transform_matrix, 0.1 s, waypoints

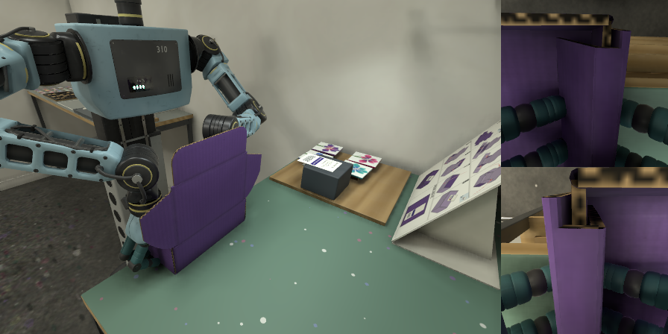R 415 -224 -7, 0 1 -100, -3 100 1, 8, tips 19 -12 109, 19 12 107, -19 12 107, -19 -13 109. L 409 -21 10, 0 0 -100, -2 100 0, 20, tips 19 18 107, 19 -18 107, -19 -18 107, -19 17 106. Base. Camera 803 -405 416, -55 70 -45, 77 63 3
right matrix: -1.000 -0.027 0.003 0.415 -0.027 1.000 0.005 -0.224 -0.003 0.005 -1.000 -0.007; gripper: 0.008; thumb: 0.019 -0.012 0.109; index: 0.019 0.012 0.107; middle: -0.019 0.012 0.107; ring: -0.019 -0.013 0.109
left matrix: -1.000 -0.023 -0.003 0.409 -0.023 1.000 -0.001 -0.021 0.003 -0.001 -1.000 0.010; gripper: 0.020; thumb: 0.019 0.018 0.107; index: 0.019 -0.018 0.107; middle: -0.019 -0.018 0.107; ring: -0.019 0.017 0.106
base: 0.000 0.000 0.000

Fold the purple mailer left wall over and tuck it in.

right matrix: -1.000 -0.025 0.000 0.414 -0.025 1.000 -0.003 -0.226 0.000 -0.003 -1.000 -0.012; gripper: 0.006; thumb: 0.019 -0.009 0.107; index: 0.019 0.010 0.106; middle: -0.019 0.009 0.106; ring: -0.019 -0.008 0.106
left matrix: -1.000 -0.024 -0.004 0.409 -0.024 1.000 -0.012 -0.018 0.004 -0.012 -1.000 0.007; gripper: 0.004; thumb: 0.019 0.011 0.102; index: 0.019 -0.007 0.100; middle: -0.019 -0.006 0.100; ring: -0.019 0.007 0.099
